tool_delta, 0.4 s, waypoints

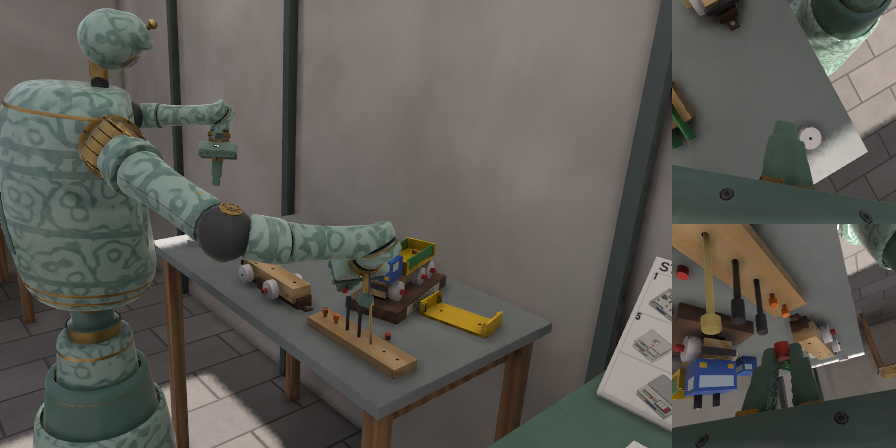R 40 507 1141, -24 71 66, -94 0 -35, 13. L -352 436 1725, -2 94 -34, -100 0 6, 0. Base. Camera 658, 1 31 95, 100 -4 0

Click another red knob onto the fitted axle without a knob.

R500500500500500500487 L500500500 B450571435
